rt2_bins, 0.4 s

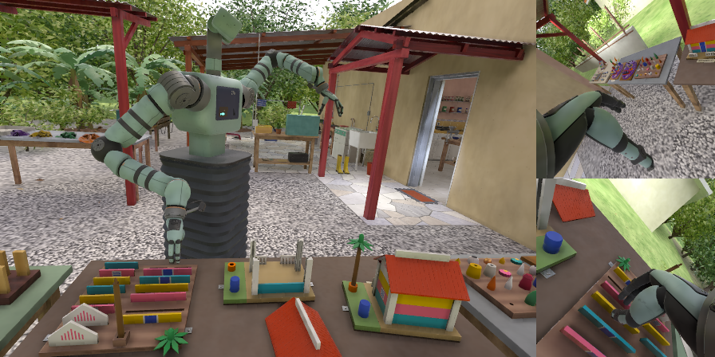R 174 -455 809, 0 0 -100, 48 -88 0, 18, tips 13 24 104, 18 54 106, 3 55 105. L 433 354 1231, 0 0 -100, -100 0 0, 81, tips 13 10 103, 18 -89 104, 3 -90 105. Base. Camera 679 -1042 1280, -35 90 -27, 92 38 6

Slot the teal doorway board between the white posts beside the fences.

0 100 119 95 128 128 129 196 128 128 128 128 128 128 128 128 128 127 128 128 128 128 128 0 128 128 128 128 128 128 128 128 128 128 128 128
